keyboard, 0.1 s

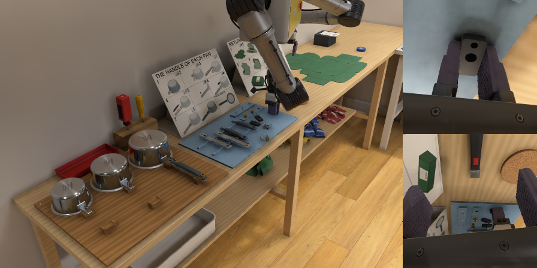R 399 683 1952, -6 99 -12, 91 0 -42, 94. L 303 854 1628, 0 100 0, 53 0 85, 22. Base. Camera 865, -2 51 86, 100 4 0

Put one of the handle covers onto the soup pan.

L> a2 r10 s2 x22
